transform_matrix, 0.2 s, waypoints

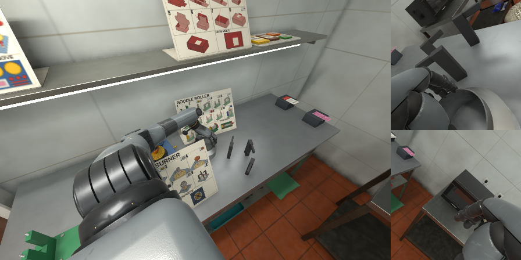R 510 -330 586, 0 0 -100, 100 0 0, 96, tips 17 -13 122, 29 106 123, 6 107 125, -18 107 121. L 501 534 83, 2 -1 -100, -75 67 -2, 96, tips 17 12 122, 29 -103 124, 6 -107 124, -17 -101 121. Base. Head 54 43. Camera 98 67 768, 43 60 -68, 81 -58 0
right matrix: -0.001 1.000 0.000 0.510 1.000 0.001 0.000 -0.330 0.000 0.000 -1.000 0.586; gripper: 0.096; thumb: 0.017 -0.013 0.122; index: 0.029 0.106 0.123; middle: 0.006 0.107 0.125; ring: -0.018 0.107 0.121
left matrix: -0.666 -0.745 0.023 0.501 -0.745 0.666 -0.009 0.534 -0.009 -0.023 -1.000 0.083; gripper: 0.096; thumb: 0.017 0.012 0.122; index: 0.029 -0.103 0.124; middle: 0.006 -0.107 0.124; ring: -0.017 -0.101 0.121
base: 0.000 0.000 0.000
head: 0.951 0.749

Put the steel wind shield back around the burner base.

right matrix: -0.001 1.000 0.000 0.511 1.000 0.001 0.000 -0.330 0.000 0.000 -1.000 0.586
left matrix: -0.668 -0.744 0.024 0.501 -0.744 0.668 -0.010 0.534 -0.009 -0.024 -1.000 0.090; gripper: 0.085; thumb: 0.018 -0.021 0.127; index: 0.027 -0.082 0.128; middle: 0.006 -0.099 0.125; ring: -0.017 -0.095 0.122
